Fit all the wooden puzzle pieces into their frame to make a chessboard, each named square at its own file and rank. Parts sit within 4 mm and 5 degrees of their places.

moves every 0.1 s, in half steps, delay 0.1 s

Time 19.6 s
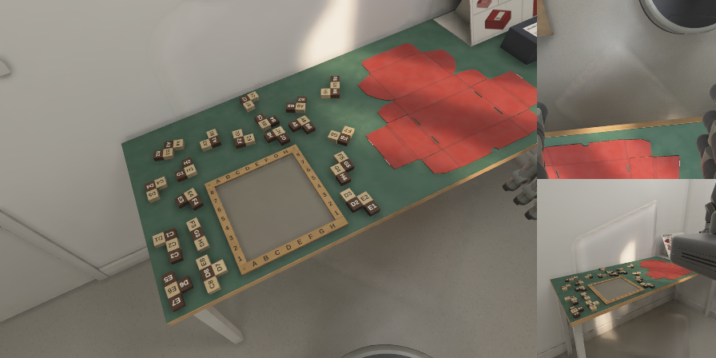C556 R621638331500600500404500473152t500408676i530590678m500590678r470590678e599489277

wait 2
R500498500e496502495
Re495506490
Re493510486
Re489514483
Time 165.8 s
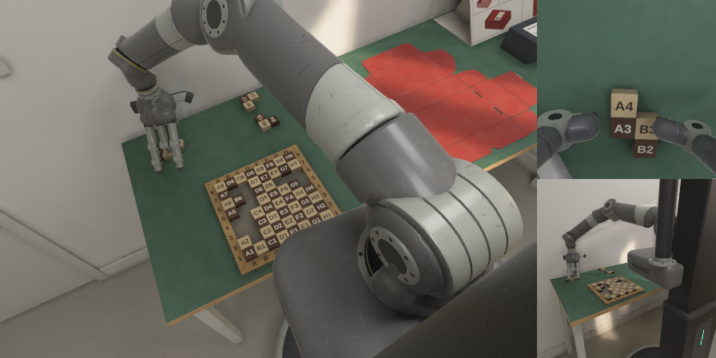C556 R408684411500600497512497401046t500464658i530625656m500534660r470624657e484570368

R499520502t500506500m500495500
R500508500m500495500
R500504500t500505500m500495500
Rm500495501
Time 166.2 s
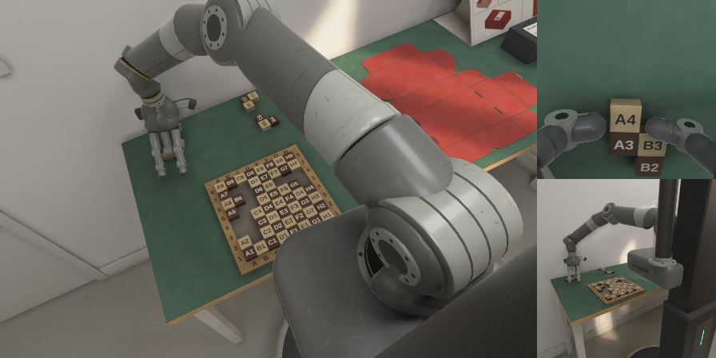C556 R408689412500600497512497401034t500470658i530625656m500527660r470624657e483574368

Rt500503499m500495500
Rt500503499m500495500
Rt500503500m500495500
Rt500504500m500495500
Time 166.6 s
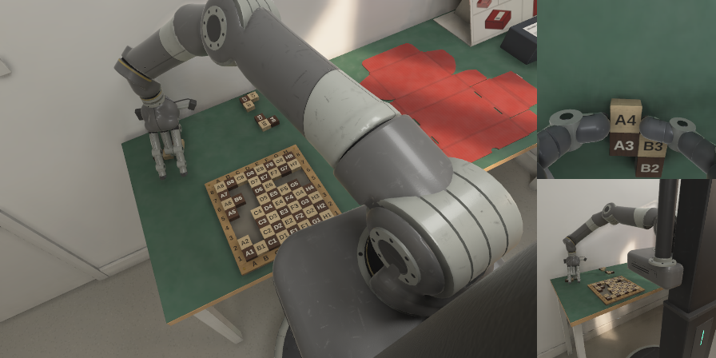C556 R408689412500600497512497401025t500473658i530625656m500521660r470624657e483574368

Rt500504500m500499500
Rt500501499i500499501m500497498
Rt500503498i500494505m500493496r500495504
Rt500505496i500493506m500488494r500493506
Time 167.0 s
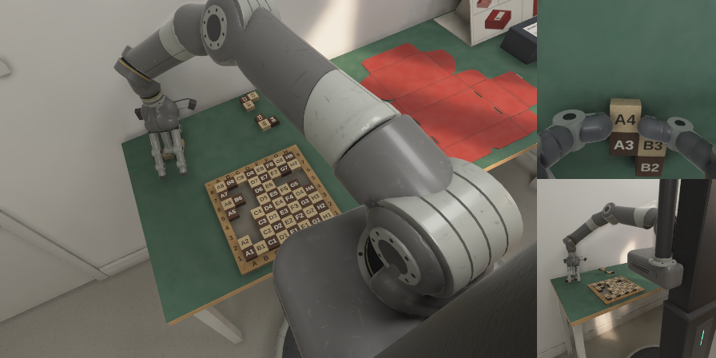C556 R408689412500600497512497401022t500475659i530625657m500520661r470624657e483574368

Ri500493506r500493506
Rt500507497i500492506r500492506
Ri500492506m500488495r500492506
Ri500505496r500506495
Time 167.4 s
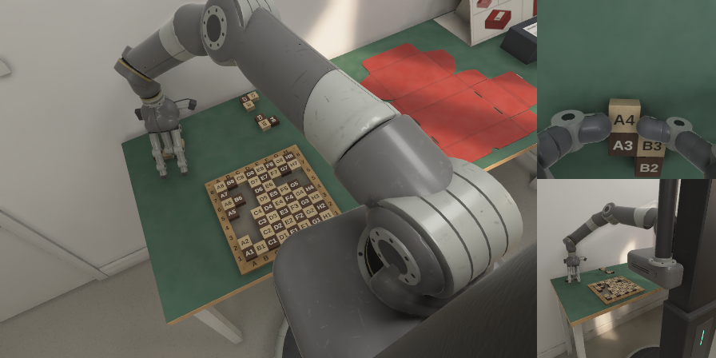C556 R408689412500600497512497401021t500474658i530615665m500519660r470615665e483574368

Ri500506495r500506495
Ri500506495m500488494r500506495
Ri500505496r500506495
Ri500506495
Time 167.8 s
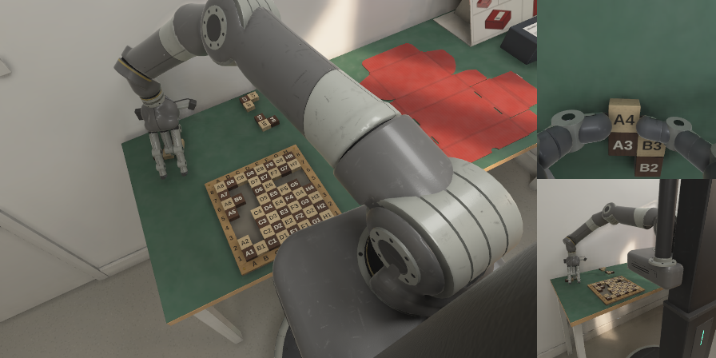C556 R408689412500600497512497401021t500474658i530620661m500519661r470620661e483574368

Ri500505495r500505496
Ri500502498r500503498
hold
hold
hold
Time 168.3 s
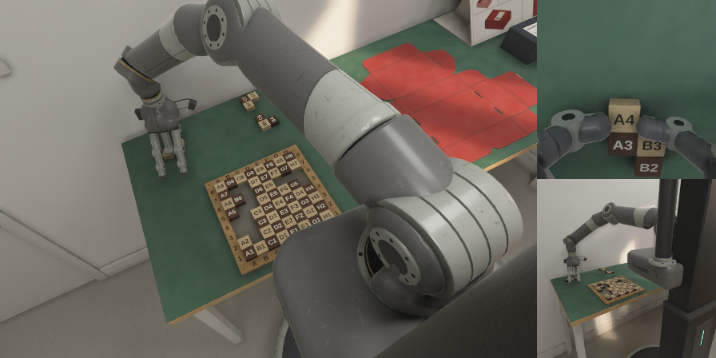C556 R408689412500600497512497401021t500474658i530623659m500519661r470626656e483574368

R500490500i500505495r500502498
R500478500
R500466500
R505460496500504500500
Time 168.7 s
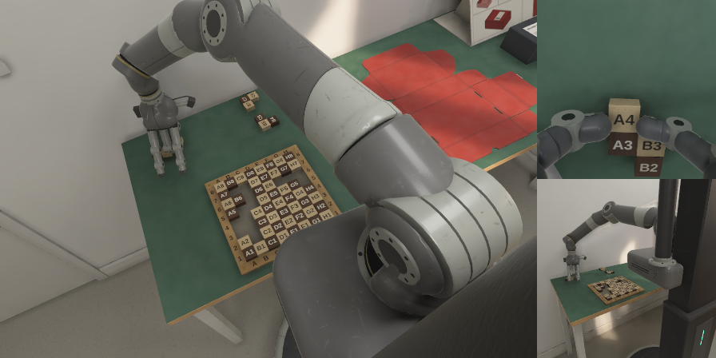C556 R408686412500600497512497401021t500474658i530624658m500519661r470626656e483572368

R516458479500514500500
R531464460500524500500
R539472447501530498500
R544482443501534498500
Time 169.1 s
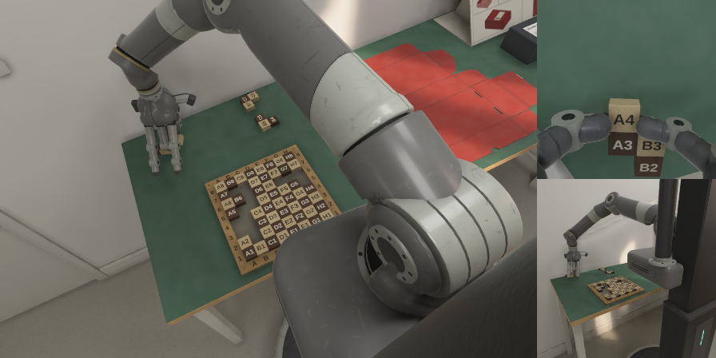C556 R413678406499600498498498400021t500474658i530624657m500519661r470626656e487560367

R545490441500534500500
R545496441498534499500
R545498441498536499500
R543496442500536500500
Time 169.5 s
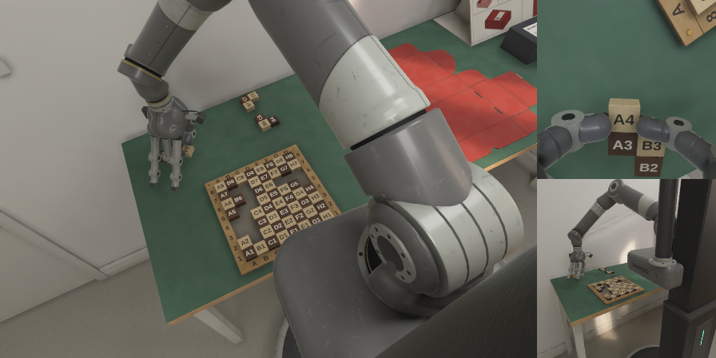C556 R423676393499600499471499404021t500474658i530624657m500519661r470626656e493545364

R543496442501534498500
R544496440499534497500
R544498440498536499500
R544498443500536500500
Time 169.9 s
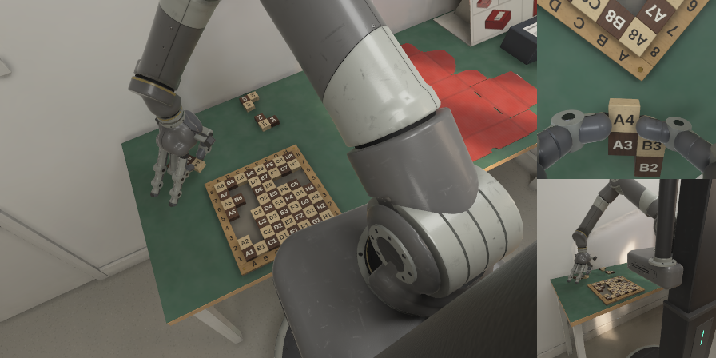C556 R433675379500600500446500416021t500474658i530624657m500519661r470626656e495534358

R545496441501534498500
R544496440499534497500
R543496442498534499500
R543498442500534500500
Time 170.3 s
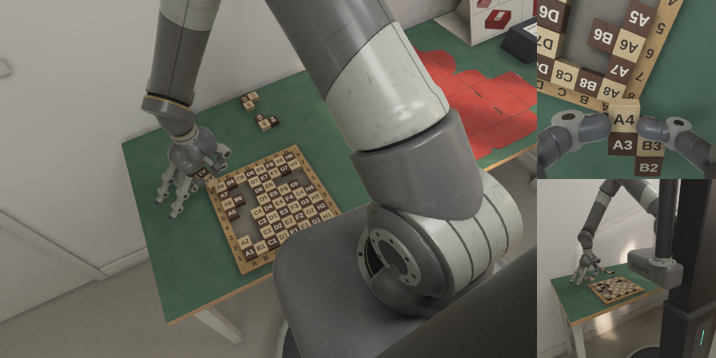C556 R443675366500600501425500434021t500474658i530624657m500519661r470626656e495525350

R545500441501534498500
R544502440499534497500
R543506442499534497500
R543512445499534497500
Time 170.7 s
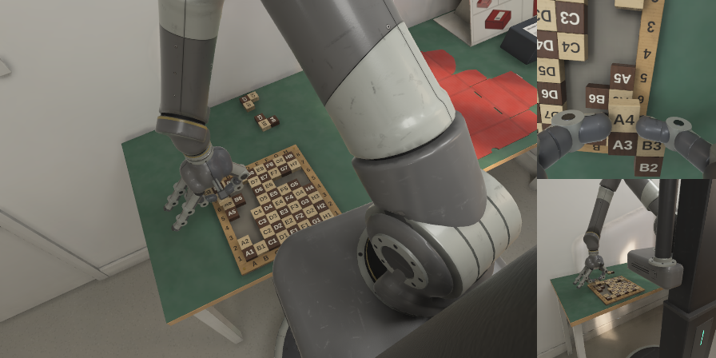C556 R453675353501600501410501457021t500474658i530624657m500519661r470626656e494518341

R538516449499530497500
R529514459501530498500
R517508478501558498500
R505502492502588501500
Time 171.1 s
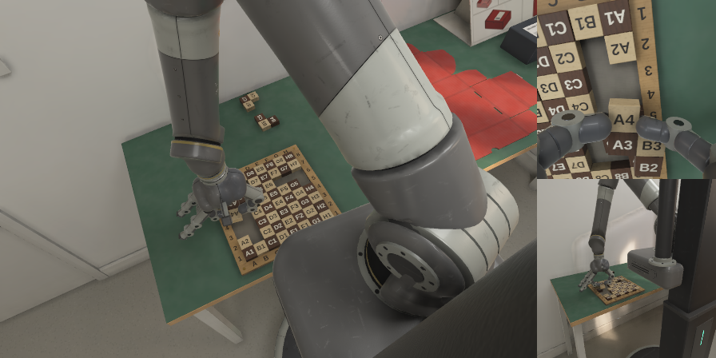C556 R460678343502600501401503484021t500474658i530624657m500519661r470626656e490516333

R500500500502598501500
R500500500502602501500
R500500500502602501500
R500500500503600499500
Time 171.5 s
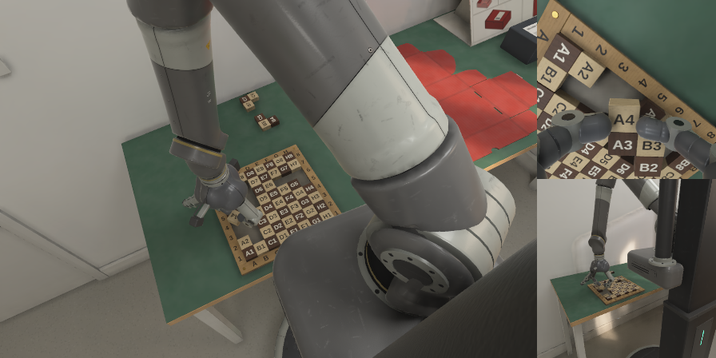C556 R460678343502600501418501558021t500474658i530624657m500519661r470626656e486515327

R500500500503600499500
R500500500503600502500
R500498500503602502500
R501498498502602501500
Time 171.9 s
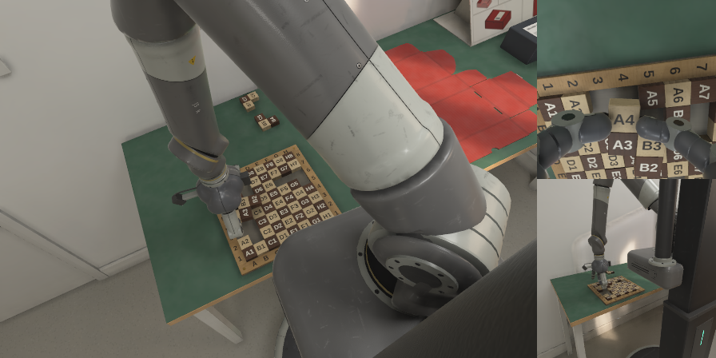C556 R460678343502600501484500599021t500474658i530624657m500519661r470626656e482515322

R501500498502600501500
R500500500504600501500
R500500500504600501500
R500502500502596501500
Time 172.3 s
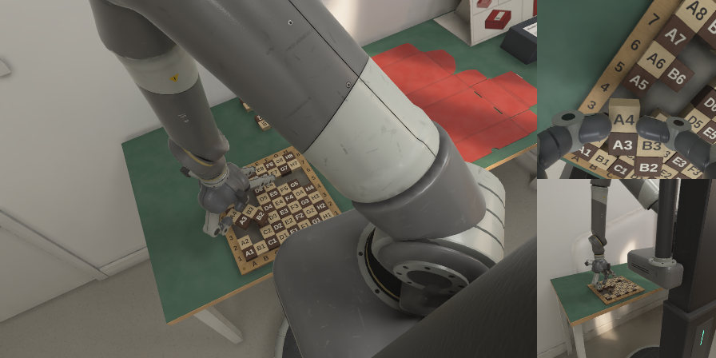C556 R460678343502600501560498580021t500474658i530624657m500519661r470626656e478516315

R502506501502570501500
R500510500502540501500
R500506500500518500500
R500502500
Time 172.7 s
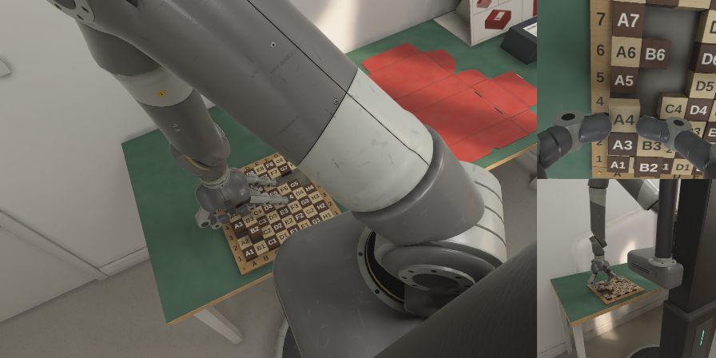C556 R460680343502600501590498543021t500474658i530624657m500519661r470626656e474518311

hold
hold
hold
R500504500500500500500
R499508497
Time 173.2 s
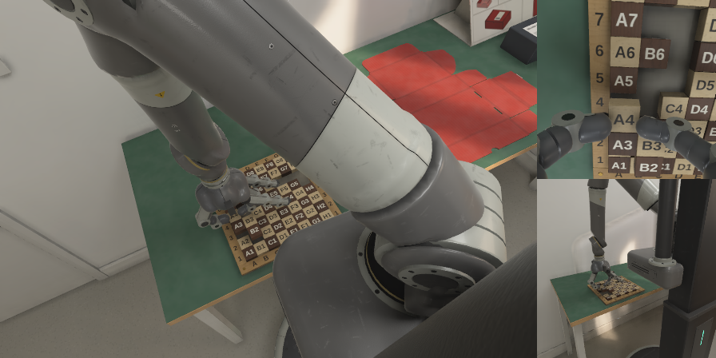C556 R460680343502600501590498543021t500474658i530624657m500519661r470626656e474518311

R499510497
R499510497
R501510498499502502500
R500510500
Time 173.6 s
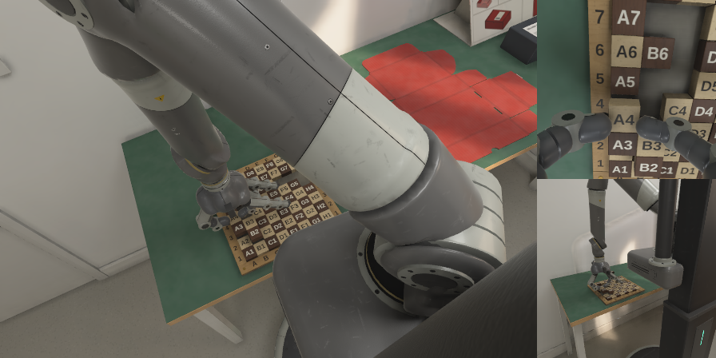C556 R460682342502600501590498543021t500474658i530624657m500519661r470626656e473520312

R502512501500500500500
R502512501
R500510500
R500508500
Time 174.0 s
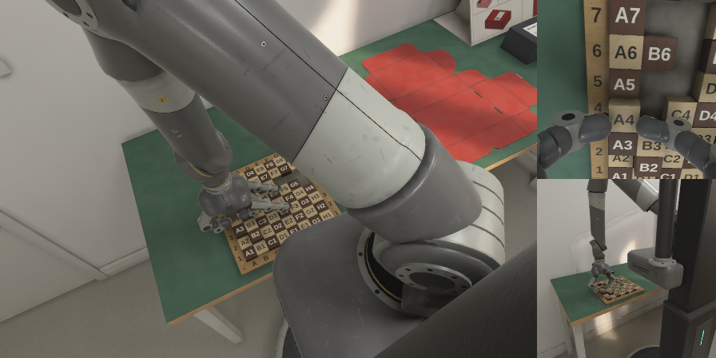C556 R460685342502600500591498542021t500474658i530624657m500519661r470626656e472521315

R500510500
R500510500
R501506498
hold
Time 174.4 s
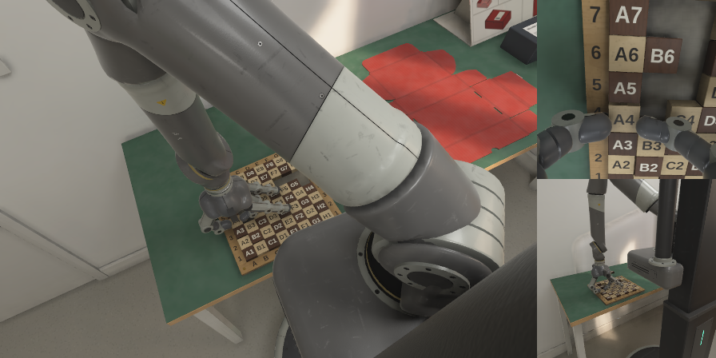C556 R460687342502600500590498543021t500474658i530624657m500519661r470626656e471523317

hold
hold
R500500500t500506497i500503497m500490495
R500502500t500503499i500501499m500496498r500501499
Rt500499500i500501500m500501500r500501500
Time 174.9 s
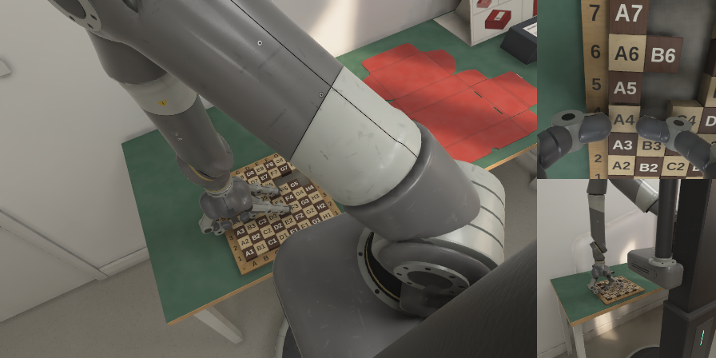C556 R460687342502600500591498542021t500474658i530624657m500519661r470626656e471523317

R500498500t500498500m500502500
R500482500t500496500i500501499m500504500
R503468502t500493500m500509500r500501500
R513466520500502500500t500489501m500514500r500500501
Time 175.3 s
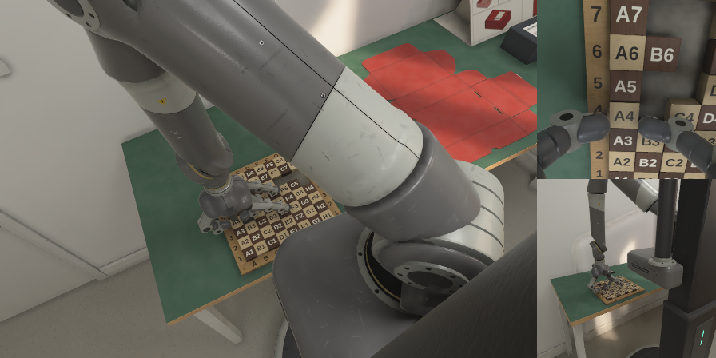C556 R460685342502600500591498542026t500472658i530625657m500521661r470626656e472522316

R527472544500506500500t500492500
R544482572500508500500
R555488591498510499500
R560494601498512499500
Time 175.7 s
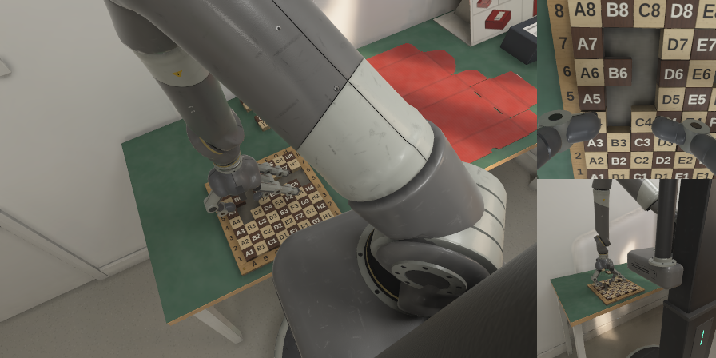C556 R468679354501600500592499538047t500464658i530625657m500534661r470625657e477518318

R560500601500514500500
R562500600501514498500t500501500e531512566
R561500597501512498500e529516562
R561502597500512500500e525520557
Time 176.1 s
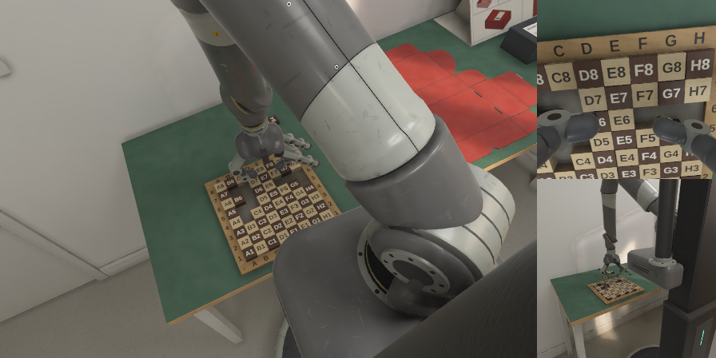C556 R481679377502600500596498529048t500463658i530625657m500534661r470625657e483520333

R560502599502512501500
R560500599502512501500
R560500599501512498500
R562500600501514498500
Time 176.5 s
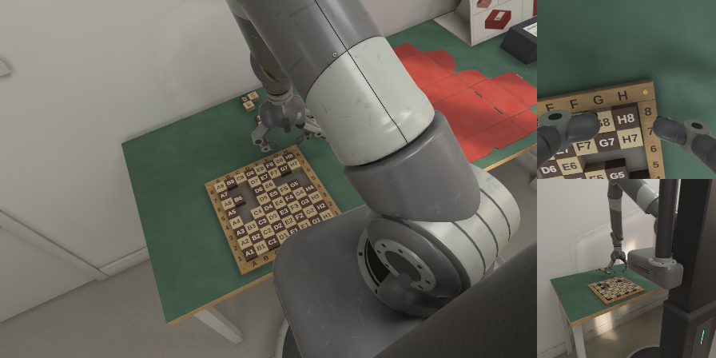C556 R495679399502600500598498519047t500464658i530625657m500534661r470625656e489525346

R560500599502514501500
R563500598502512501500
R560500599500512500500
R557500599501512498500
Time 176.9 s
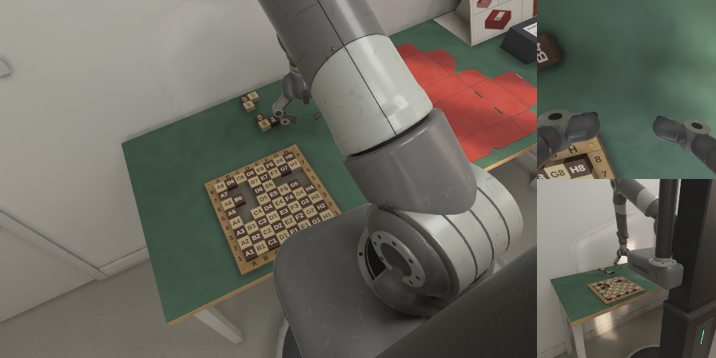C556 R508679421502600499600498509047t500464658i530625657m500534661r470625656e495533358

R560502599503512499500
R563504598502512501500
R563506598502512501500
R556510594503512499500
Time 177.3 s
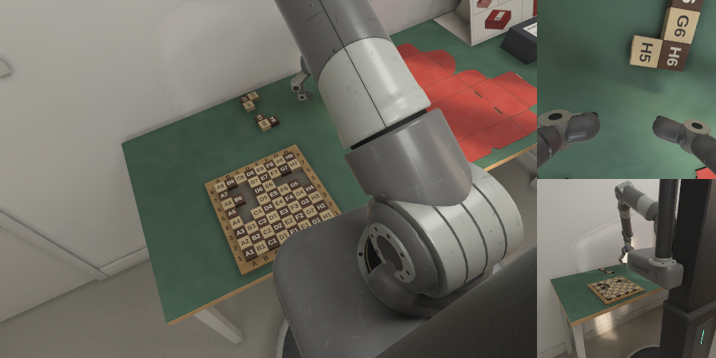C556 R522680444502600499600498500047t500464658i530625657m500534661r470625656e502545369

R549516582503510499500
R538518563503508499500
R528518545502506501500
R514510523
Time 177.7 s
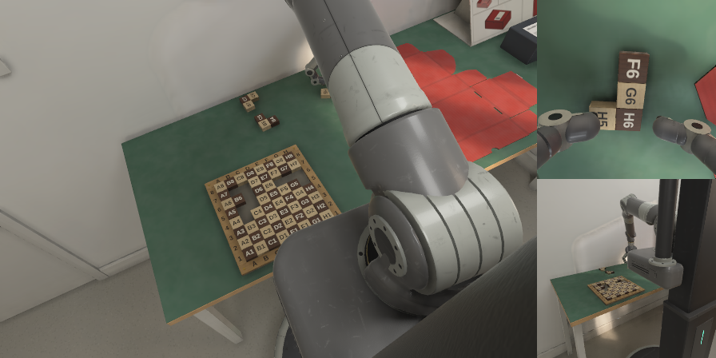C556 R532684460503600499600497493047t500464658i530625657m500534661r470625656e511560379

hold
hold
hold
hold
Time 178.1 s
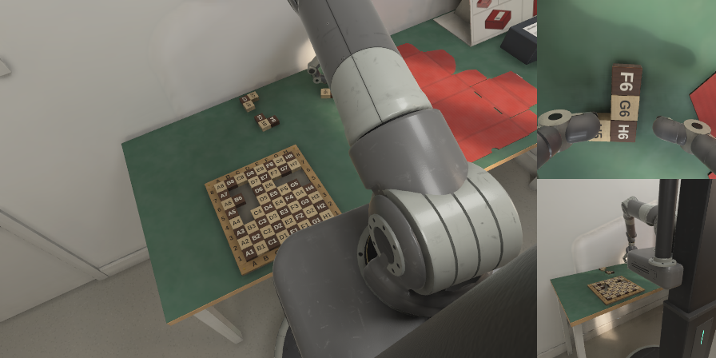C556 R533684462502600499600498492047t500464658i530625657m500534661r470625656e513563380

R500500500
R499506502t500504500m500495500
R499516502501502498500
R501522503
R499520502t500506500m500494500
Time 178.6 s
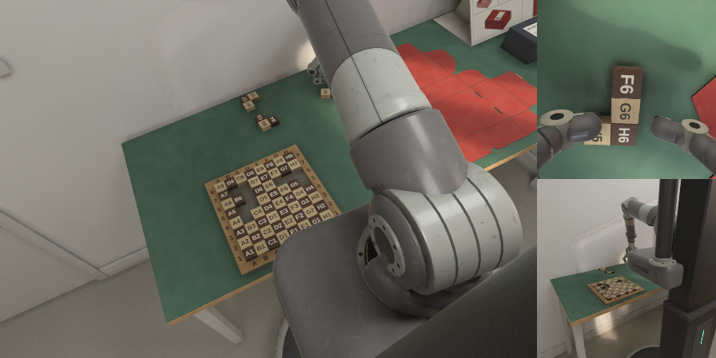C556 R532685462502600499600498492044t500465658i530625657m500532661r470625656e513565380

R500512500t500506500m500494500
R500506500m500494500
Rt500503500m500494500
Rt500503500m500494500
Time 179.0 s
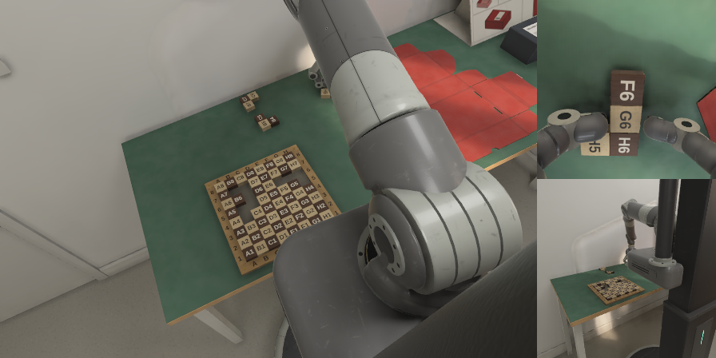C556 R532689462503600500600497491030t500472658i530625657m500525661r470625656e513567381

Rm500494499
Rt500504499m500494499
Rt500504499m500495499
Rt500501499i500499501m500498499r500499501
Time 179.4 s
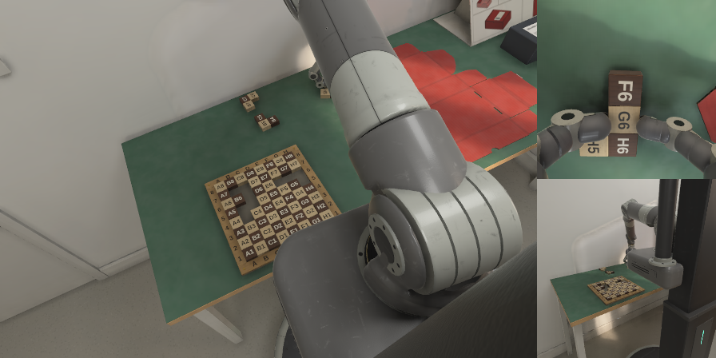C556 R532689462503600500600497491022t500474659i530625657m500519661r470625656e513567381

Rt500503498i500496503m500494497r500495504
Ri500493506m500493496r500493506
Rt500505498i500493506m500491496r500493506
Rt500506497i500492506m500490495r500492506
Ri500492506r500492506
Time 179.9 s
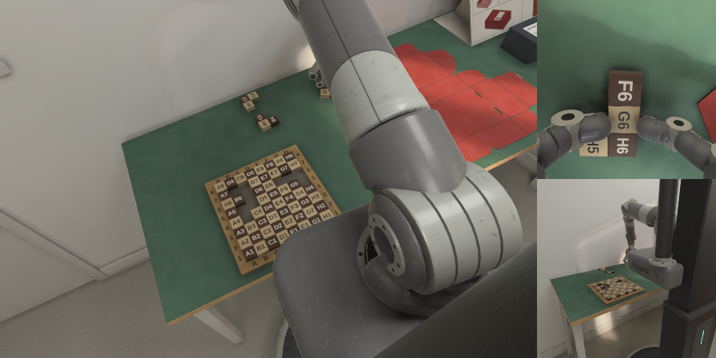C556 R532689462503600500600497491021t500474658i530618662m500519660r470618662e513567381

Ri500505496r500506495
Ri500506495r500506495
Ri500506495r500506495
Ri500504496r500506495
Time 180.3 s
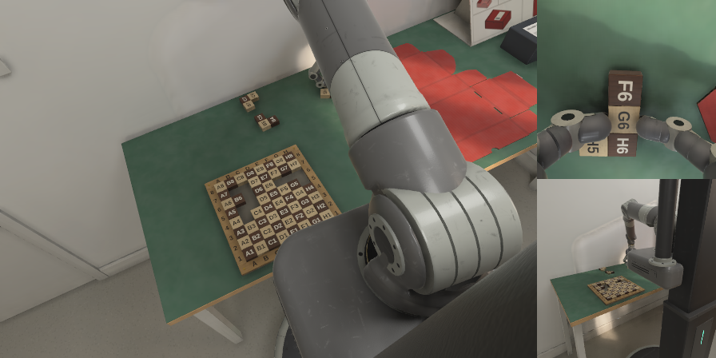C556 R532689462503600500600497491021t500474658i530619662m500519660r470620661e513567381

Ri500506495
Rr500505496
hold
hold
hold
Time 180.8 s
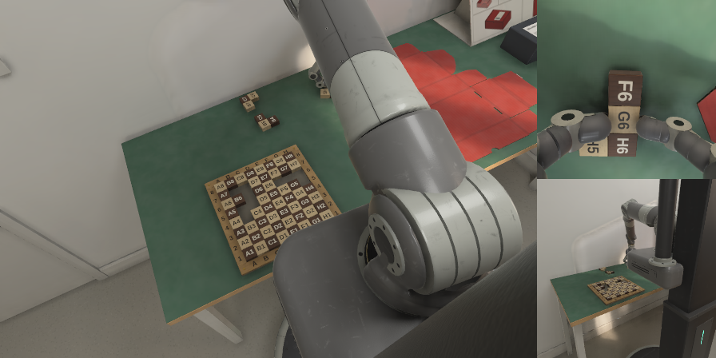C556 R532689462503600500600497491021t500474658i530626656m500519660r470626656e513567381

hold
R500490500i500501499
R500478500
R500466500
R498460496500498500500
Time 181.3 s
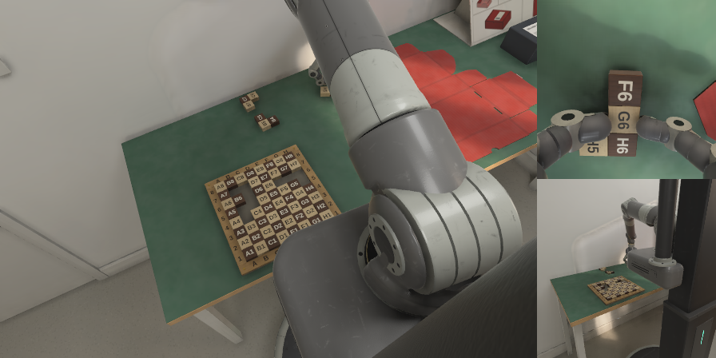C556 R532687462503600500600497491021t500474658i530626656m500519660r470626656e513565381

R489460476500490500500
R480464454500480500500
R472474434500472500500
R466484420500468500500
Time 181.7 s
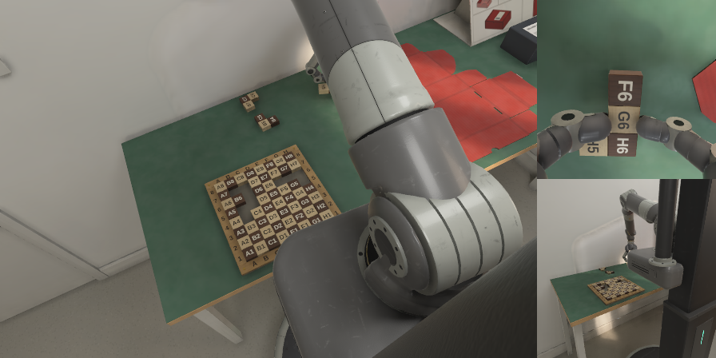C556 R529678455503600501600497502021t500474658i530627655m500519660r470626656e510554376

R462492416498466499500
R462496416498466499500
R461498417499466502500
R463498418499466502500
